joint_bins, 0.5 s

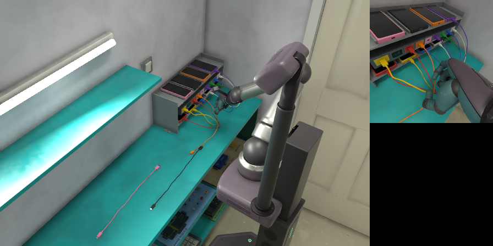R joints 91 47 56 115 67 -17 -66, 459 -309 962, 33 25 -91, 55 -83 -4, 14, tips 18 27 106, 18 68 108, 6 44 74, -10 40 66, -21 39 59. Torso joints 725. Base. Camera -342 1022 2165, 46 -61 -64, -79 -61 1

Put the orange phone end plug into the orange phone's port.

122 135 129 145 100 152 104 38 128 128 128 128 128 128 128 128 128 128 128 128 128 128 128 128 128 128 128
